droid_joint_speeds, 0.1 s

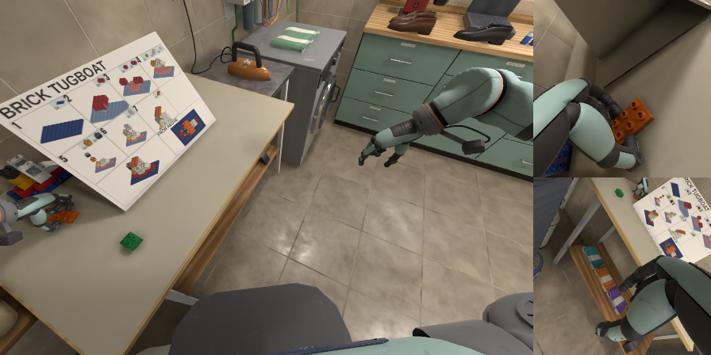R joints 40 91 -34 112 -79 75 104, 398 -301 1024, 0 0 -100, 18 98 0, 32, tips 12 9 104, 13 69 105, 5 37 62. L joints -4 100 -23 105 95 -23 10, 399 486 896, 0 0 -100, -98 18 0, 17, tips 13 -17 91, 14 -57 91, 5 -37 58. Torso joints 274. Base. Camera 116 -8 1392, 58 -7 -81, -11 -99 1

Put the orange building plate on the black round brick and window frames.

[0.00, 0.00, 0.00, 0.00, 0.00, 0.00, 0.00, 0.61, 0.000, 0.000, 0.000, 0.000, 0.000, 0.000, 0.000, 0.000, 0.000, 0.00, 0.00, 0.00, 0.00, 0.00, 0.00, 0.00, 0.98, 0.000, 0.000, 0.000, 0.000, 0.000, 0.000, 0.000, 0.000, -0.016, 0.000, 0.000, 0.000, 0.00]
